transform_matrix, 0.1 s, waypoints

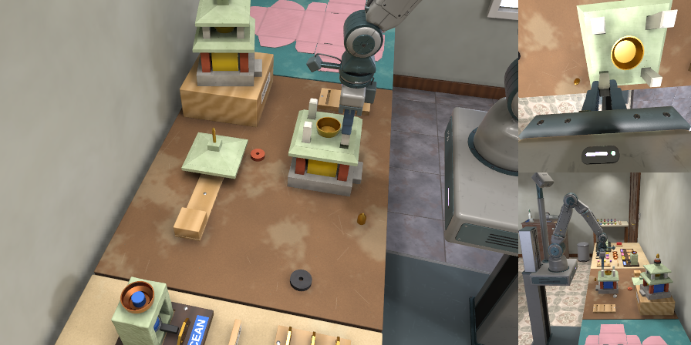R 405 35 193, 0 0 -100, 5 -100 0, 17. Base. Camera 383 860 873, 18 -67 -72, -96 -26 0
matrix: 0.999 0.051 -0.003 0.405 0.051 -0.999 0.000 0.035 -0.003 0.000 -1.000 0.193; gripper: 0.017
base: 0.000 0.000 0.000

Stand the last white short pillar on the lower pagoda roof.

matrix: 0.999 0.042 -0.003 0.405 0.042 -0.999 0.001 0.034 -0.003 -0.001 -1.000 0.185; gripper: 0.009
